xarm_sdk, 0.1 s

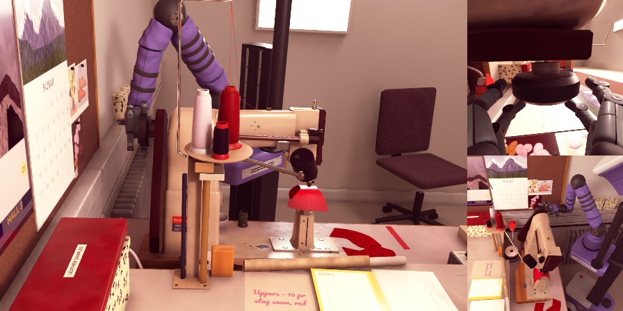R 507 119 1109, 59 80 11, -8 -7 99, 118, tips 19 -66 146, 18 69 146, -18 39 146, -18 -40 146. Camera 1263 1132 1515, -70 -62 -35, -67 74 5
arm.set_servo_cartesian([506.5, 118.9, 1108.8, 83.9, 1.2, 143.2])
arm.set_gripper_position(798)
arm.move_thumb(18.5, -65.7, 146.2)
arm.move_index(18.4, 68.7, 146.4)
arm.move_middle(-18.4, 38.9, 146.3)
arm.move_ring(-18.4, -40.1, 146.4)

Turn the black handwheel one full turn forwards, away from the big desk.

arm.set_servo_cartesian([504.4, 117.2, 1109.4, 84.8, 0.9, 143.2])
arm.set_gripper_position(821)
arm.move_thumb(18.5, -66.6, 146.3)
arm.move_index(18.4, 70.3, 146.4)
arm.move_middle(-18.4, 59.5, 146.5)
arm.move_ring(-18.4, -59.3, 146.6)
